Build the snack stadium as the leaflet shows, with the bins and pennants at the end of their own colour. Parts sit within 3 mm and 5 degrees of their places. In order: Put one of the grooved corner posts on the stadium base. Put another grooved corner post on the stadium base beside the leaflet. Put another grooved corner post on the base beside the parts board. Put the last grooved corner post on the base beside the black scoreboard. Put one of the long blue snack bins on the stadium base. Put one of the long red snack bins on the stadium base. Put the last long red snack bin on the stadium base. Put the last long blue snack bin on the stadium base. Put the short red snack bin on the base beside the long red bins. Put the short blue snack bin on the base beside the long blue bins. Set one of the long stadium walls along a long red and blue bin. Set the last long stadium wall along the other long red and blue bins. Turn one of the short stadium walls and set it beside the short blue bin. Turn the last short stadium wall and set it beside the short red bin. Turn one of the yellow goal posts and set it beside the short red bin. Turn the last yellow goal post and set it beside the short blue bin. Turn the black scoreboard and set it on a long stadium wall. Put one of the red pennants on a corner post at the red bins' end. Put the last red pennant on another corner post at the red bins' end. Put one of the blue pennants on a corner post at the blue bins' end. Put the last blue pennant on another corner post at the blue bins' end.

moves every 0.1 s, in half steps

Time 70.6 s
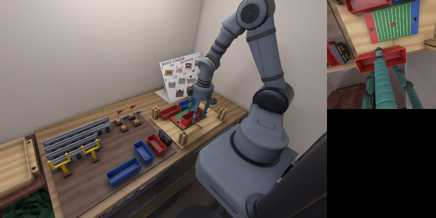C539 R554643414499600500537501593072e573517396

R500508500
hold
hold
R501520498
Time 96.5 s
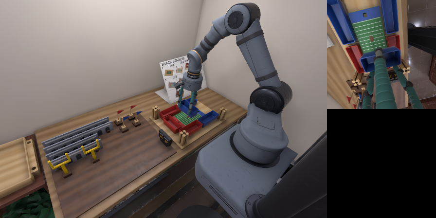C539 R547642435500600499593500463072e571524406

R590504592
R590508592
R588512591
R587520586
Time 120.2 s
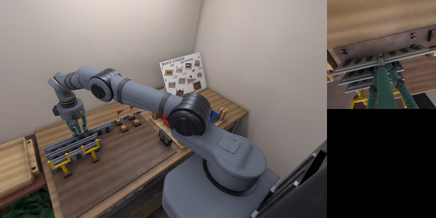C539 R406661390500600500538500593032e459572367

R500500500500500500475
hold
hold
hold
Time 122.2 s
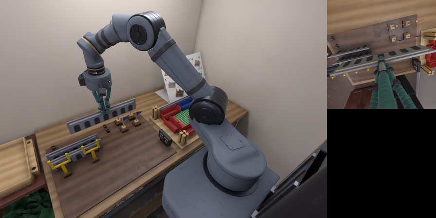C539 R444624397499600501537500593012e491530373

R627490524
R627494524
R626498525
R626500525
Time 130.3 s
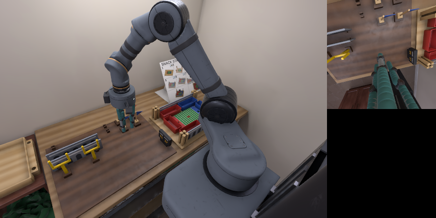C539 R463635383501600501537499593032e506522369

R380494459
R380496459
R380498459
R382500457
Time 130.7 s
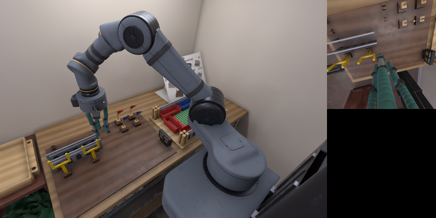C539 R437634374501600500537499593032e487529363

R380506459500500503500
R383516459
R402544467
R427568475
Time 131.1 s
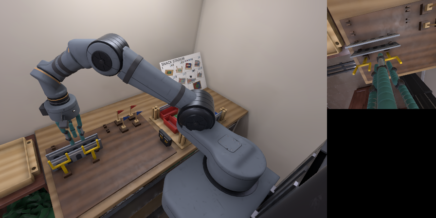C539 R414641365501600500538500593032e468542356

R459570489500500503500
R487556500e486544504
R502532504
hold
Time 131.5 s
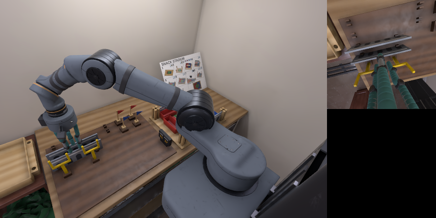C539 R411650365501600500538500593032e463552355

hold
hold
hold
hold
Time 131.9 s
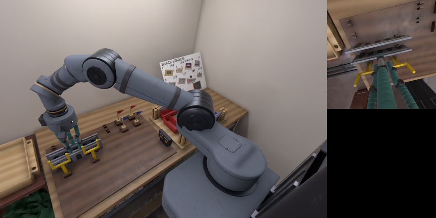C539 R411650364500600500538500593032e463552355

R499520502
R496538502
R496540502
R497532500
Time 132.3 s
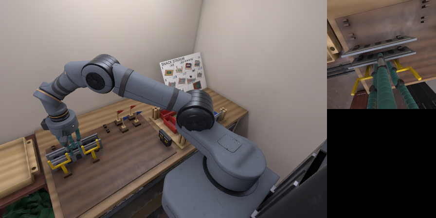C539 R410657365500600500538500593032e461556356

R500524500
R503518500
R500510500
hold
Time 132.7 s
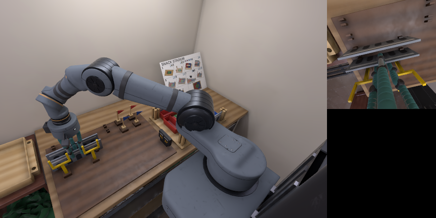C539 R410661365500600500538500593032e461559356

hold
R500500500500500500475
hold
hold
hold
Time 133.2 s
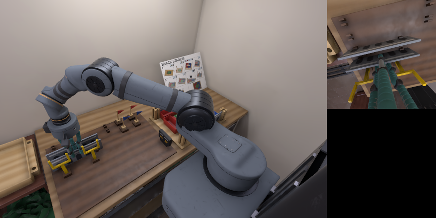C539 R410661365500600500538500593021e461559356

hold
hold
hold
hold
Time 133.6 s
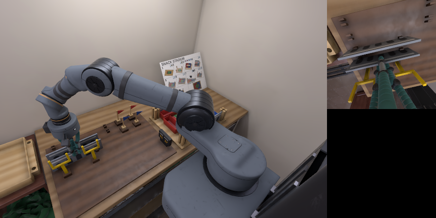C539 R410661365500600500538500593012e461559356

hold
hold
R500482500
R502464501
R514450509500502500500
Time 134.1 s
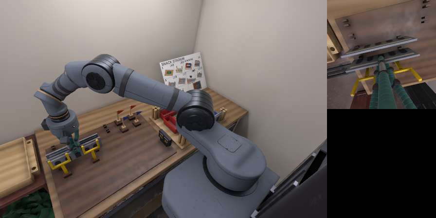C539 R411656365500600500538500593012e462556356

R531444519500506500500
R560446538500510500500
R588452554500514497500
R602462563498518499500
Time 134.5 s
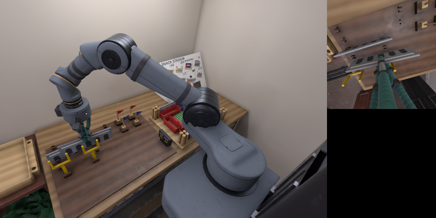C539 R425645374499600501546500589012e473543361

R603470564498520499500
R605476565500522497500
R606478564498526496500
R606480564500528497500
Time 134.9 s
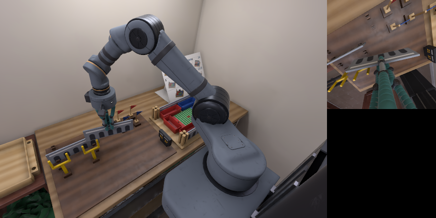C539 R448640388499600500561500579012e490532370

R605482565500528497500
R605482565500528497500
R605484565498530499500e582480536
R605484565498532499500
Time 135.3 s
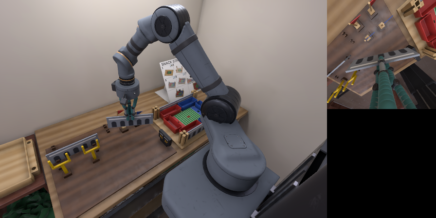C539 R471636402500600500577500564012e508525378

R608484565498532499500
R606486566501532498500
R605486565501532498500
R605486565500534497500
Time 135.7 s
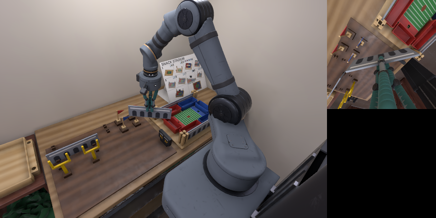C539 R495633417500600500590500543011e525522384

R605486565501534498500
R605488565501534498500
R605488565500532500500
R603488567500532500500
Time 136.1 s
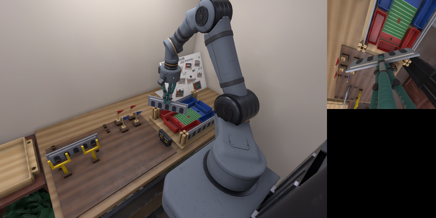C539 R518630431499600500598501519011e540520390

R605490565501532498500
R605490565501532498500
R605492565501530498500
R606492566501528498500
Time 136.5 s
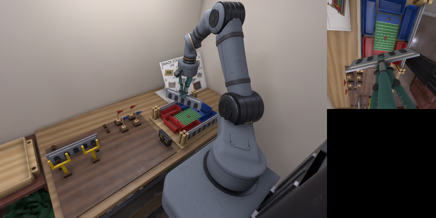C539 R541628445500600500600500495011e553523397

R605494568501528498500
R606496566501526498500
R605498565501524498500
R606502566501522498500
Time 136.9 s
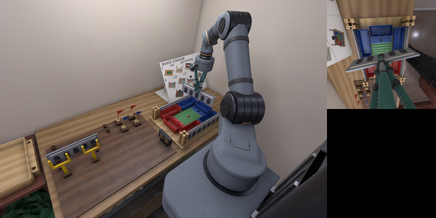C539 R565627459500600499597500476011e565529405

R603508567503520500500
R600520564503518500500
R590530558503514497500
R559540539503508497500
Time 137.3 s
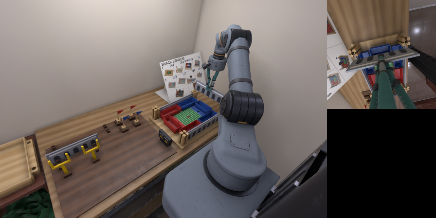C539 R586632472500600499593500464011e576545415

R523544519503504500500
R504528508
hold
hold
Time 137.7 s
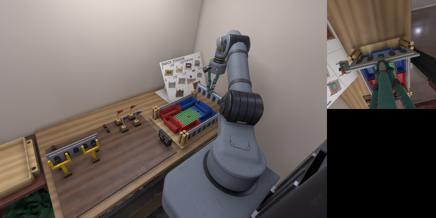C539 R587637473500600500593500463011e578550417

hold
hold
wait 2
R498498499
hold
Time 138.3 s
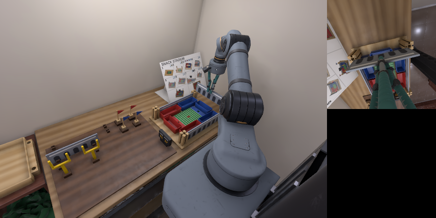C539 R587637473500600500593500463011e578550417

hold
R500500500
hold
R500502500501500498500
R501506498
R503508497501500498500
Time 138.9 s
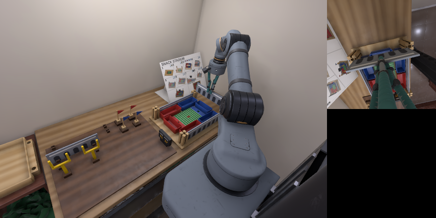C539 R587638473501600501593500463011e578549417

R503510497
R500510500
R498510499
R500510500
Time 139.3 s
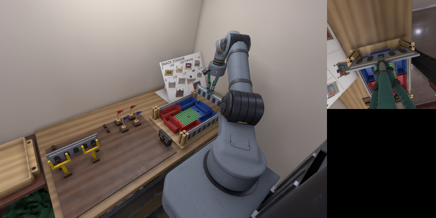C539 R587640473501600501593499463011e578549416

R500510500
R500510500
R500510500
R500508500
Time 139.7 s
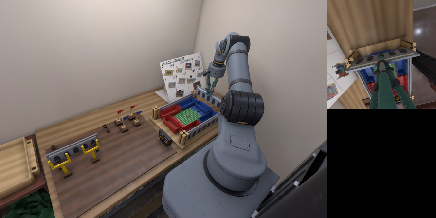C539 R587642473501600501593499463011e578551417

hold
hold
hold
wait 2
R498520499
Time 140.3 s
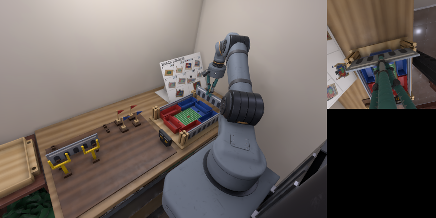C539 R587643473501600501593499463011e578551417

R498538499e507522504
R499548502
R500548500
R500546500
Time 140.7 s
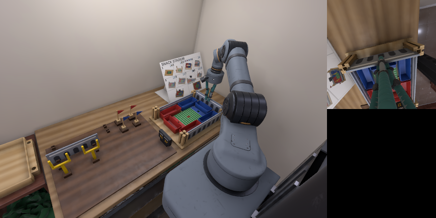C539 R587653473501600501593499463011e579557419

R500540500
R501530498
R501520498
R500510500
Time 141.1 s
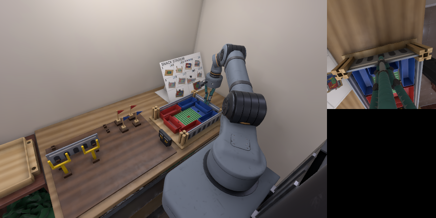C539 R587659473501600501593499463011e579561420

hold
hold
R500502500500502500515
hold
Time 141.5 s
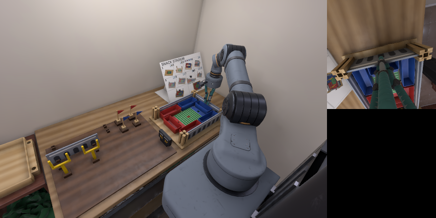C539 R587659473501600501593499462013e579561420

hold
hold
hold
hold
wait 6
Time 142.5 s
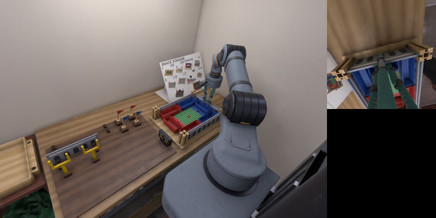C539 R587660473501600501593499462027e579561420

R500474500
R491446495500498500500
R457440477500494500500
R420450456500488500500
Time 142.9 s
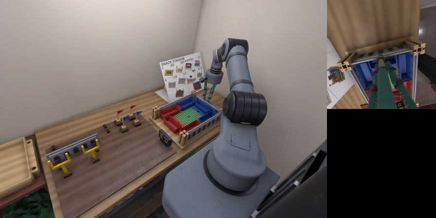C539 R584651471501600501593500464027e577552417

R397464445498484499500
R391478439497480500500
R387488438497478500500
R390492438497476500505e441464468
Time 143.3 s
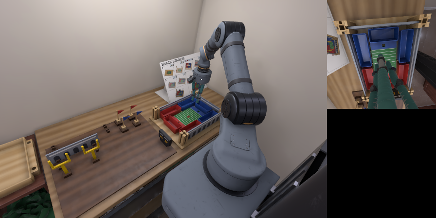C539 R560645458501600502598499478027e563537410

R388494437497474500500
R390494438499472502500
R387494438499470502500
R389496440497470500500
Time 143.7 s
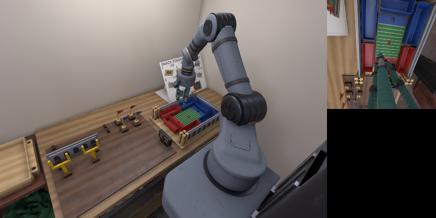C539 R536644445501600502600499499032e549531403

R389496440497470500500
R389496440499468502500
R388498437499466502500
R389498440499466502500
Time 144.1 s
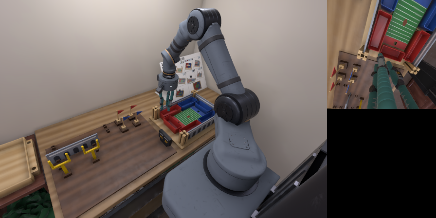C539 R511643432500600502597499523032e533528396

R389498440497466500500
R389498440497466500500
R387498438500466500500
R387498438500466500500
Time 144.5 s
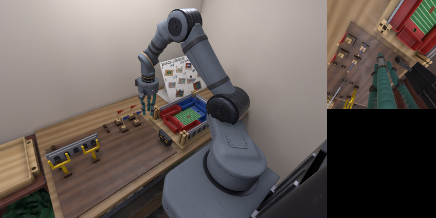C539 R486643418501600501588499548032e517528389

R389498440499466502500e435518466
R389500440499468502500
R390500438499468502500
R389500440499468502500
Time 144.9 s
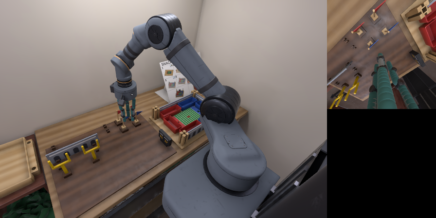C539 R462642405500600500573499568032e501532381

R387500441499470502500
R389500440500472500500
R389502440502474501500
R389502440500474503500
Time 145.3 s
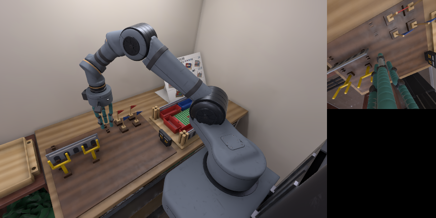C539 R437642392501600500557499582032e483539373

R387502438500476503500
R389506440502478501500
R390512441502480501500
R399518446500484503500
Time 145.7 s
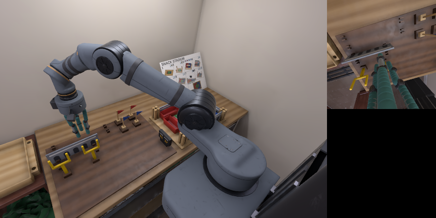C539 R413644378501600500542500591032e465551363

R433532464500490503500
R472540487
R493528502
R499508504
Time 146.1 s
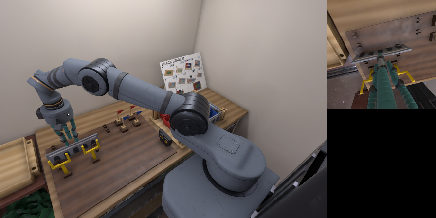C539 R404650373500600500538500593032e458560358

hold
R498500499500500500500
hold
hold
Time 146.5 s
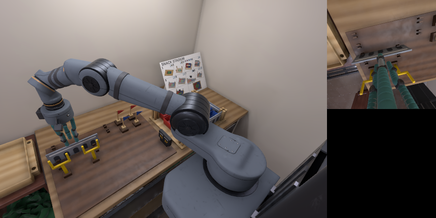C539 R403650373500600500538500593032e458560358

hold
hold
R502518501
R502536501
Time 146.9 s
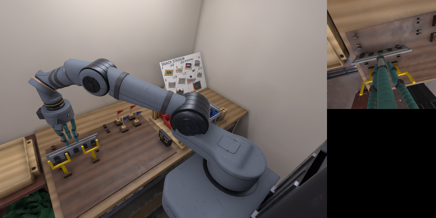C539 R404652374500600500538500593032e458561359

R502540501
R500532500
R500524500
R500518500
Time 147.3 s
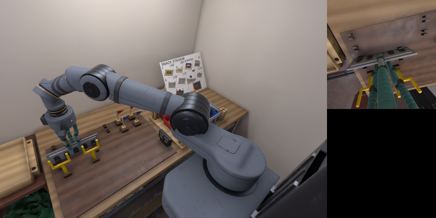C539 R404659374500600500538500593032e457566359

hold
hold
R500500500
R500500500500500500475
